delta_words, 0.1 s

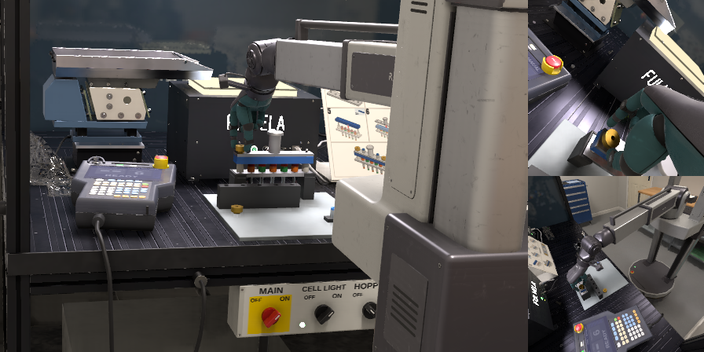R -26 380 1852, 0 100 0, -28 0 96, 8, tips 6 29 122, 25 68 123, 6 35 81, -9 30 75, -17 32 65. Base. Camera 509, 1 23 97, 100 -6 0

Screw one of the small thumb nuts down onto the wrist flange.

R right 0 close 8t495509499i505492499m500500500r500500500l500500499
